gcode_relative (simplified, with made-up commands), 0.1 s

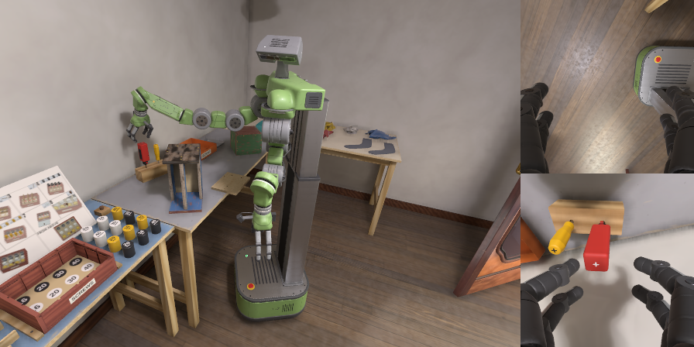R 746 -248 1081, 23 -29 -93, 69 72 -6, 60, tips 18 -38 146, 18 38 146, -18 38 147, -18 -38 146. L 173 474 923, 0 0 -100, 0 -100 0, 126, tips 18 74 147, 18 -74 147, -18 -74 147, -18 74 147. Base. Camera 321 1221 1620, -15 -87 -47, -99 15 5

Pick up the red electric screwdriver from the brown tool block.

T1 G91 G1 X2.2 Y-8.4 Z-6.5 A2.0 B0.5 C-0.5 S60.1
